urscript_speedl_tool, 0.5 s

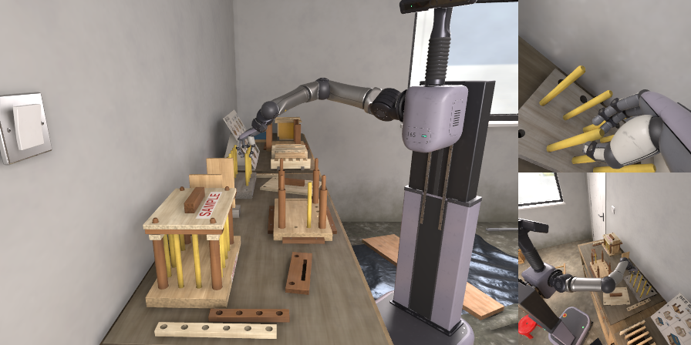R -58 310 1311, 0 100 0, -95 0 31, 20, tips 12 23 105, 20 56 106, 5 56 105, -8 34 55. Base. Camera 483, -1 28 96, 100 2 0

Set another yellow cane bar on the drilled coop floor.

speedl(in_tool([0.000, 0.000, 0.000, 0.00, 0.00, 0.00]), a=5)
rq_move(235)
set_thumb([0.000, 0.014, 0.000])
set_index([-0.002, -0.019, 0.000])
set_middle([0.000, -0.016, 0.000])
set_ring([0.000, 0.000, 0.000])
set_base([0.000, 0.000, 0.000])
